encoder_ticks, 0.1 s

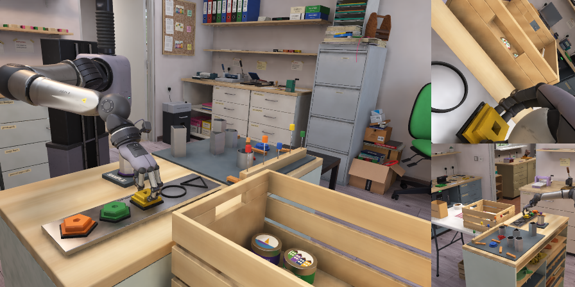R joints 126 88 47 92 -111 -50 38, 493 -478 37, 1 0 -100, 91 -42 1, 32, tips 13 16 104, 20 60 105, 5 60 105, -8 35 47. Torso joints 736. Base. Camera 810 -1016 340, -28 92 -28, 95 30 5
3482,3049,2577,3098,783,1474,2481,32,13,16,104,20,60,105,5,60,105,-8,35,47,736,0,0,2048

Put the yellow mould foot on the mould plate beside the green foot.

3477,3046,2574,3097,782,1481,2485,17,14,33,100,19,51,103,5,51,102,-8,35,47,736,0,0,2048
